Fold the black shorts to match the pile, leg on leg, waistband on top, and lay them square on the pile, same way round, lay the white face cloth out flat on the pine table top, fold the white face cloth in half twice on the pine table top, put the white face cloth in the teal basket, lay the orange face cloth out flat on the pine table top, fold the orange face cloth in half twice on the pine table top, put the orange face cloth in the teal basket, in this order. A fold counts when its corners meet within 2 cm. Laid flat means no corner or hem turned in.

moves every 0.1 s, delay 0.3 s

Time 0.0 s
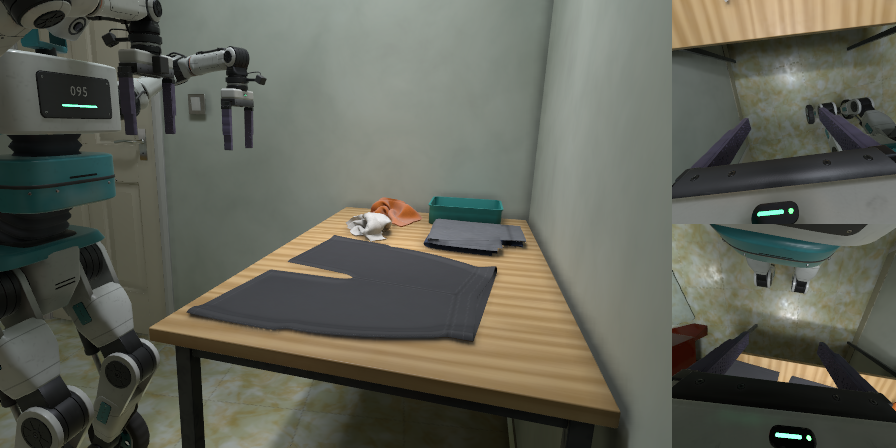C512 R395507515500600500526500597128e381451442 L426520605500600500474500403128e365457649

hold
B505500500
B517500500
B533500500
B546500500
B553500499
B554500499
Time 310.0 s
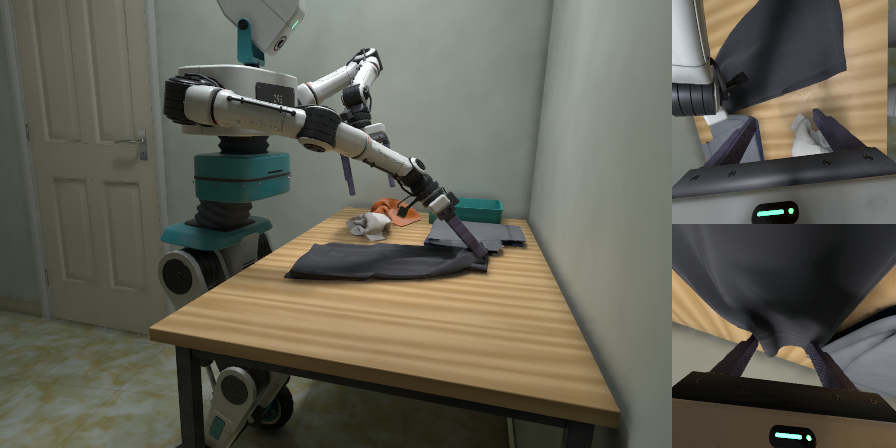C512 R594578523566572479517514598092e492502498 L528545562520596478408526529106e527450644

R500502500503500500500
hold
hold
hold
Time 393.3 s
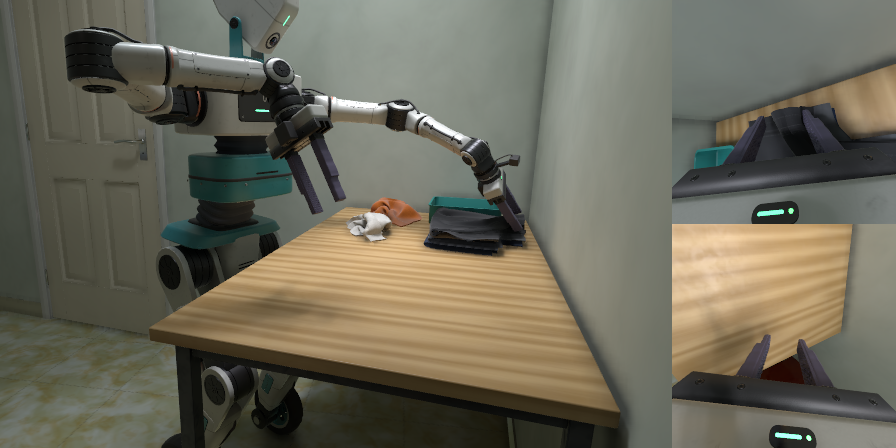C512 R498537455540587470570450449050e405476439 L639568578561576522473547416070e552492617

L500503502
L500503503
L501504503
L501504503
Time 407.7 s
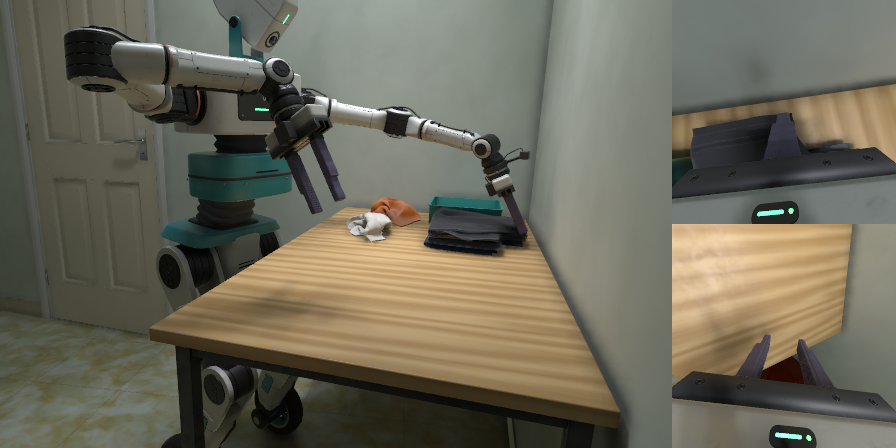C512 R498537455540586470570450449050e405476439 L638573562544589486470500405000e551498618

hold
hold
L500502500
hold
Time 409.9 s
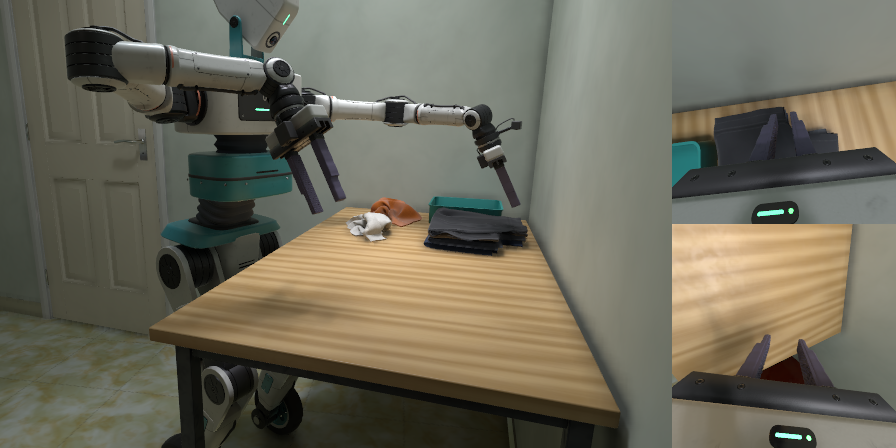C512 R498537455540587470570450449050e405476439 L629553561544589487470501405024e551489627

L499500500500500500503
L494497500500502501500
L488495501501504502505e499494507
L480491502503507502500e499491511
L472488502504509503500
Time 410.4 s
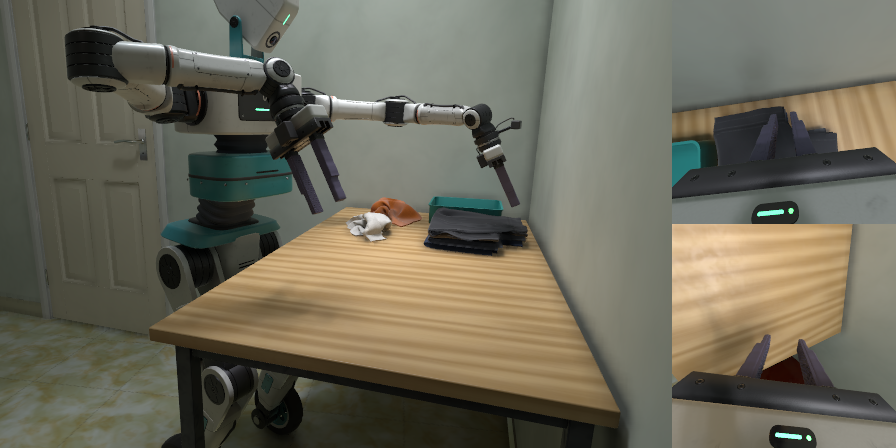C512 R498537455540587470570450449050e405476439 L629553561543589487470500405024e551489627

L464486503505511504503
L459486503506513505506
L456486504506514505500
L455488506506514506503
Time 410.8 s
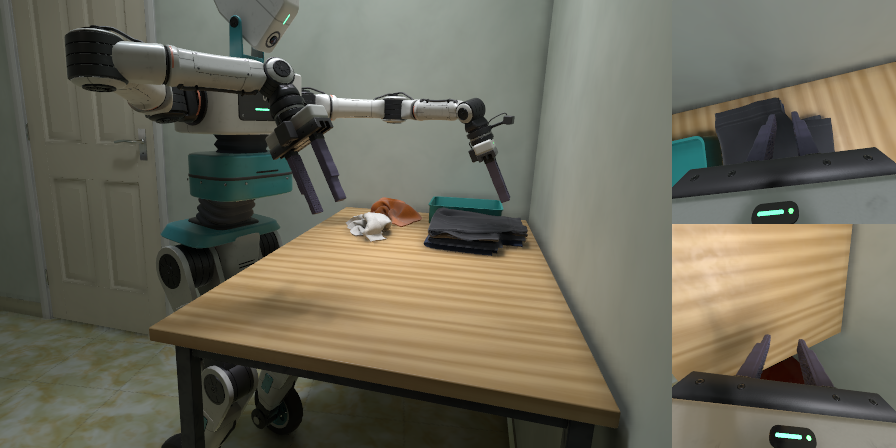C512 R498537455540587470570450449050e405476439 L620549562539591486461503408029e549486632

L456492508506514506500
L456495508507515506503
L455497509506514506500e494496513
L454499511505513506500e493495514
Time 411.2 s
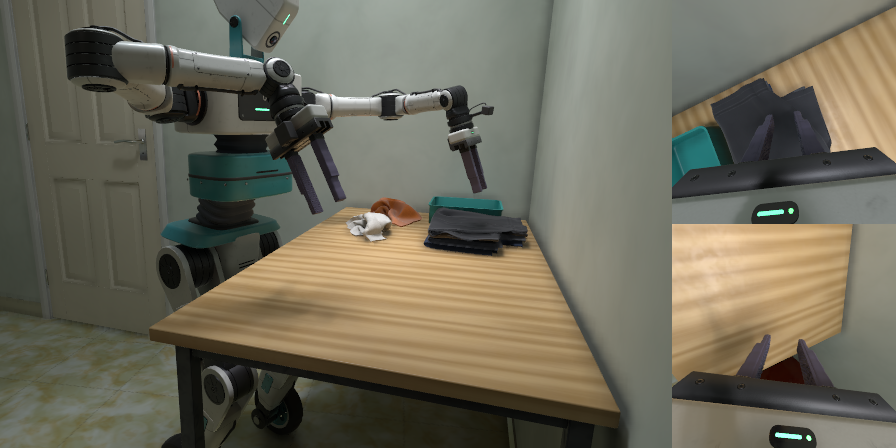C512 R498537455540587470570450449050e405476439 L602543564531594487443507418038e547484640

L454501512505512507500
L454501512505512507505
L454502512504512507500
L454503513504512507503
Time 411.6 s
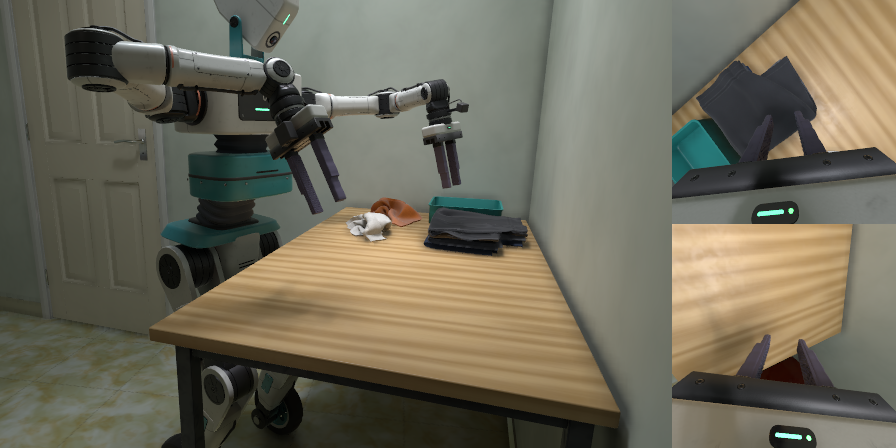C512 R498537455540587470570450449050e405476439 L582542568521597490426509433041e544483646

L455504514505512507500
L456505514505511507500
L461506513504510506500
L467505512503509505500
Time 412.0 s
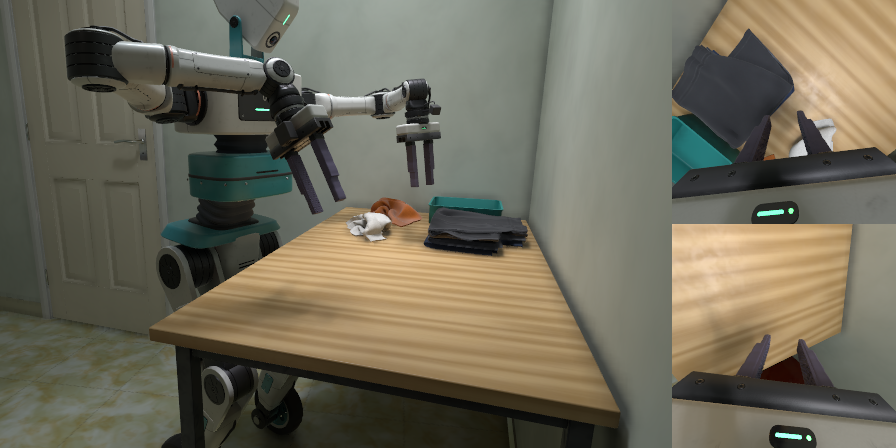C512 R498537455540587470570450449050e405476439 L562542574511599493415506448049e541483652

L475504509503506504500
L483504506502504503503
L492503503
L498501501
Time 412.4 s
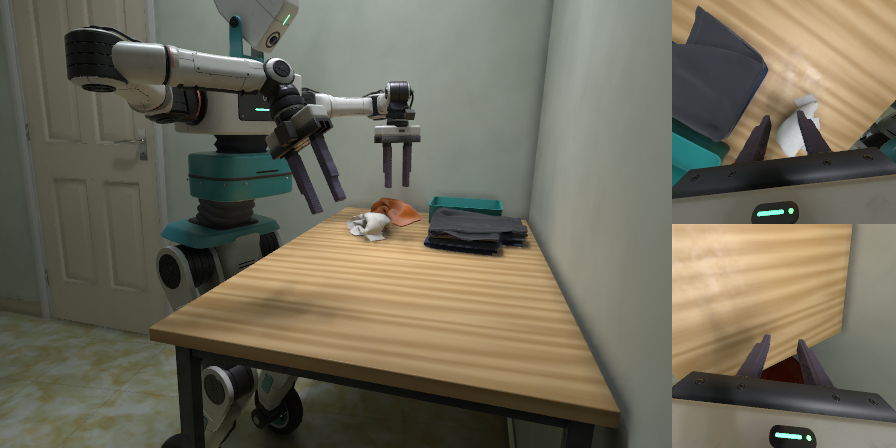C512 R498537455540587470570450449050e405476439 L546544580503600498408502462049e539484656

hold
hold
hold
hold
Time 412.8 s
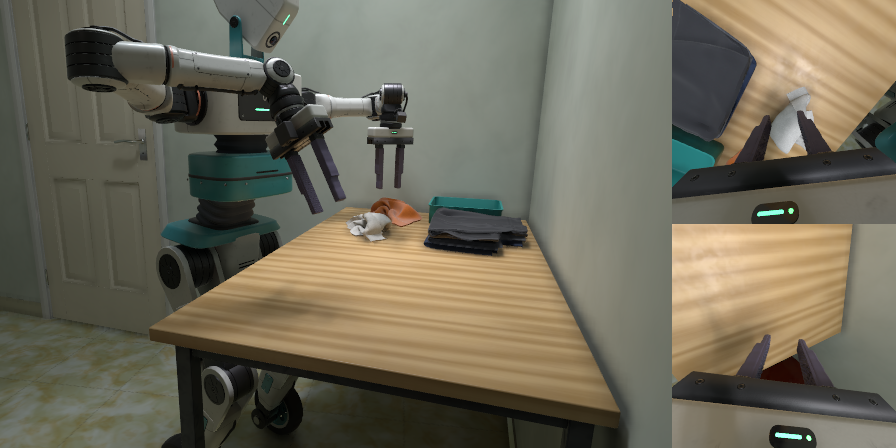C512 R498537455540587470570450449050e405476439 L541546582500600500406500465049e538485657

hold
hold
L501500504499498500500
L502500510498496501500
L503500516496492502497
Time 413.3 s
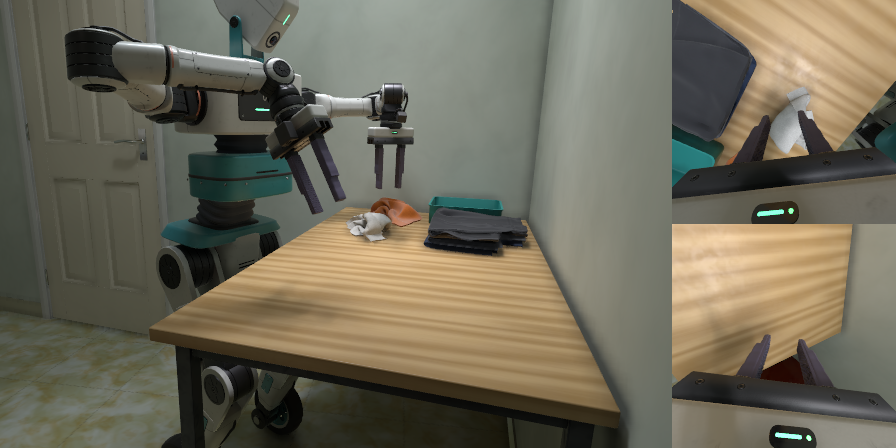C512 R498537455540587470570450449050e405476439 L541546582500600500406500465052e538484657

L504501521495489502500
L505502526494487502500
L506502529493485503500
L505503529492485503500
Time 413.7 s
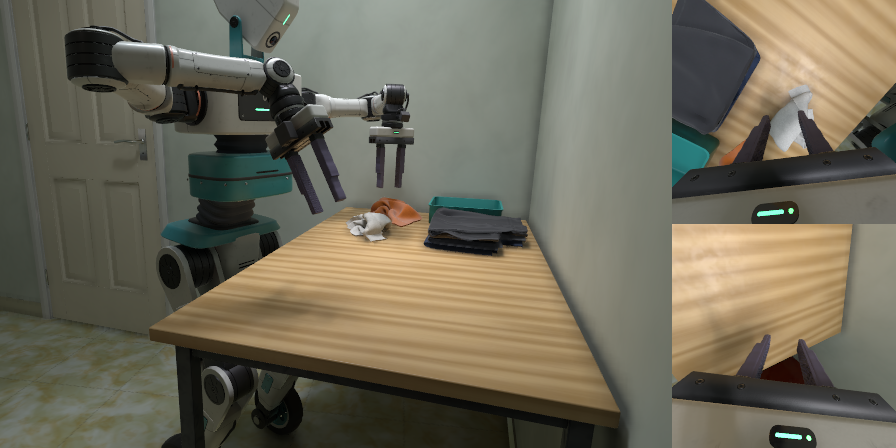C512 R498537455540587470570450449050e405476439 L542546587498600495410496457052e534485662

L504504528492484503496e458506527
L502505527493484503500e460508522
L502505525493484503500e461508518
L502505524493485503500
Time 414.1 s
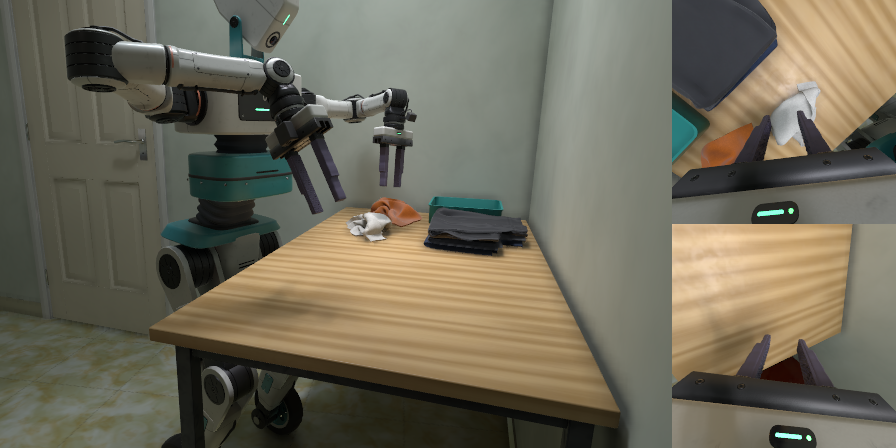C512 R498537455540587470570450449050e405476439 L545547599496599484422487439045e518487677

L501506522493485503497
L499507521493484503500
L499507519493484503500
L498507517493484503500
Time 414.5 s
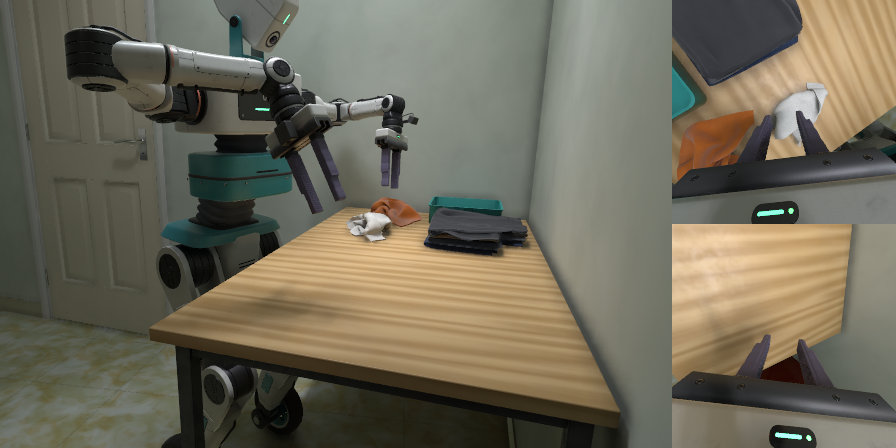C512 R498537455540587470570450449050e405476439 L546549610497596472439476424042e501490685

L497507515493484503500
L496507513492484503500
L495507511492484503497e468510501
L493509511493485503500e467510500
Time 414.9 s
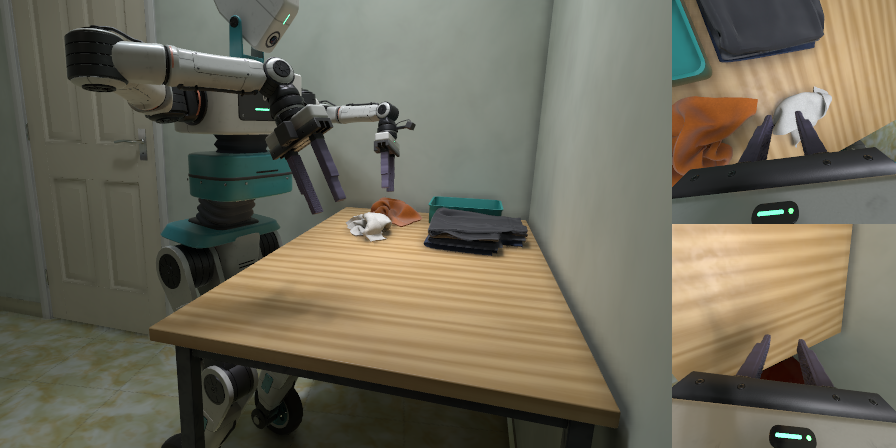C512 R498537455540587470570450449050e405476439 L545552618501592461461464415042e486492689

L490510511493485503500
L488511511493484503500
L487512511492484503500
L485513511492485503500e464498493
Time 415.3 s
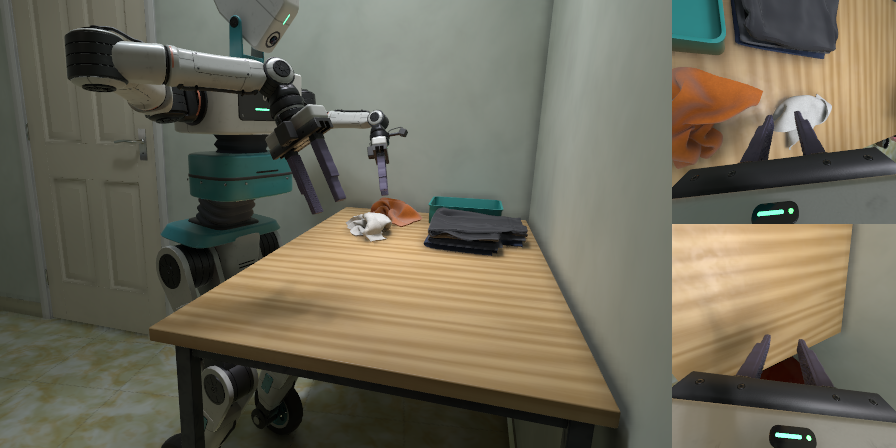C512 R498537455540587470570450449050e405476439 L542556623507587451483453413039e472495690

L484514510492485503500e470475495
L483514508493486503500e485444498
L483514508493486503500e499435497
L484513509494486503500e504447495
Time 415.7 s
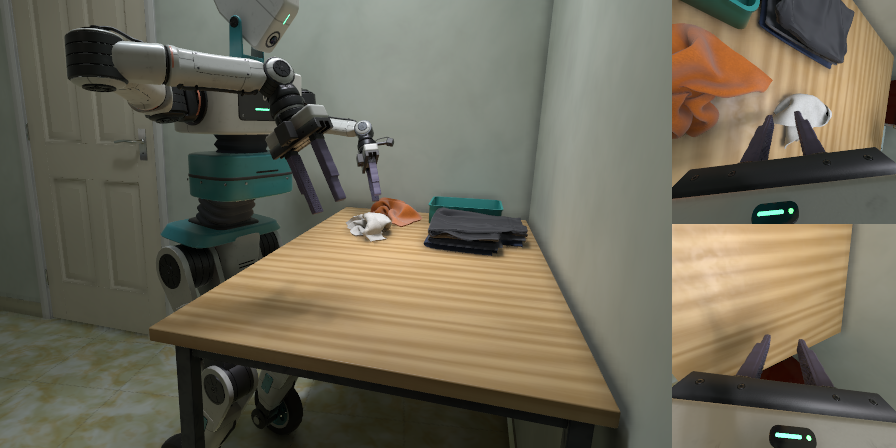C512 R498537455540587470570450449050e405476439 L536561628516581443506442419039e456496688

L486512508495487502500e504466494
L488509505496491501500e503479496
L491507503497494501500e503489498
L496504502499496501500e502494499
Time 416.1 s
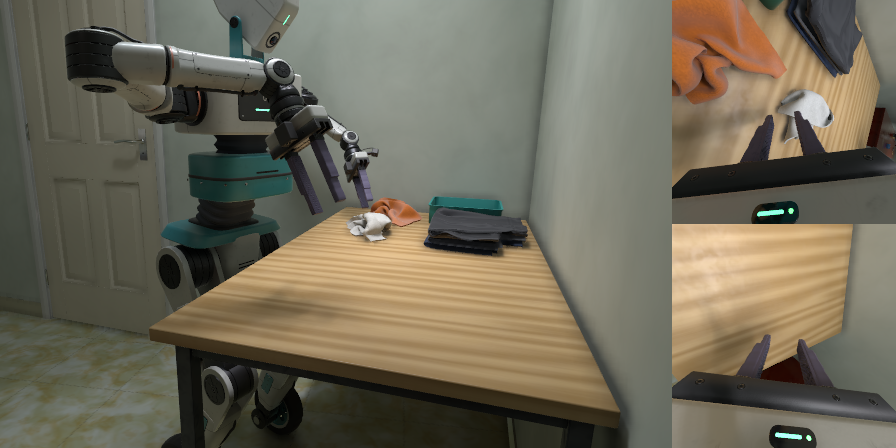C512 R498537455540587470570450449050e405476439 L529567631525576440525435428039e454473686

Le501498500
hold
hold
L501500499499501500521
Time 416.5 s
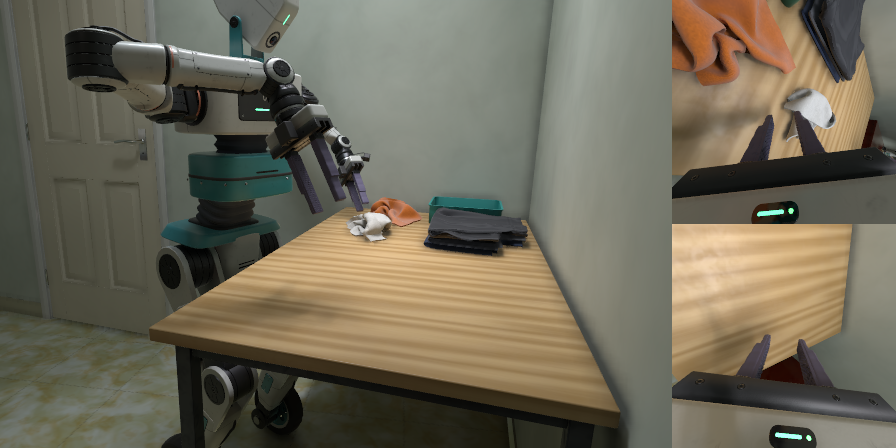C512 R498537455540586470570450449050e405476439 L526570633529575440532433433039e454467685

L502500497499501500540
L503500496500501500540
L504499495500501500540
L505499493499502499540
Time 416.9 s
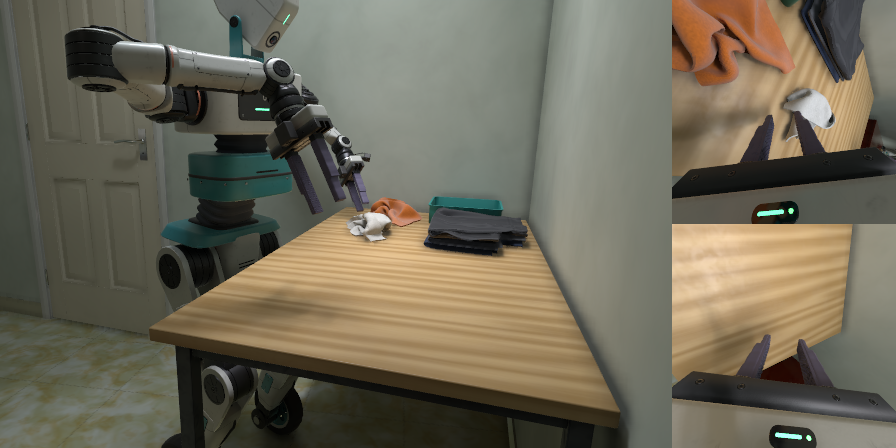C512 R498537455540587470570450449050e405476439 L526570632528574439531433433039e455467685

L506500492499502499521
L507500492499502500500
L506499492499503500500
L505500492499503499500
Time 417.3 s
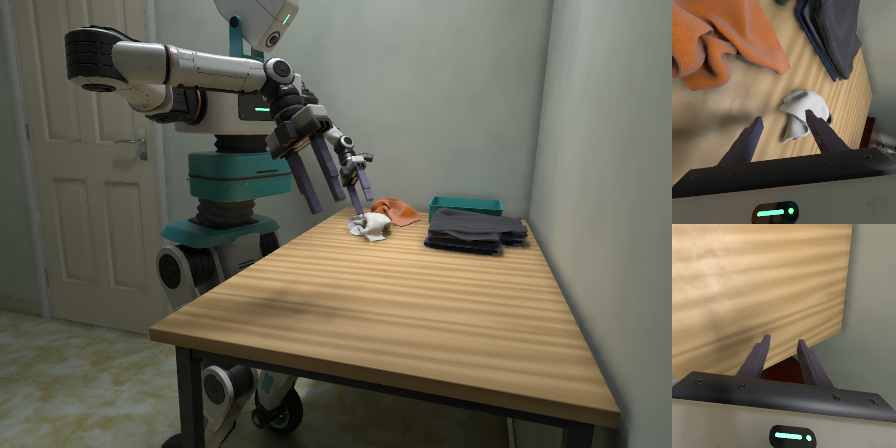C512 R498537455540587470570450449050e405476439 L528569630528573438529432433079e457468686

L505501491499502499500
L504503492
L503506493
L503508494
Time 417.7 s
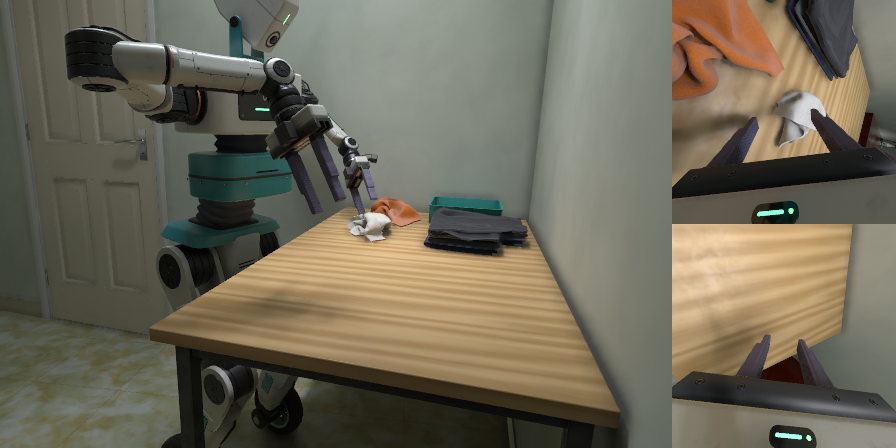C512 R498537455540587470570450449050e405476439 L531569626526572436526431433098e461469687

L503507494
L503505493
L503503491
L503501491
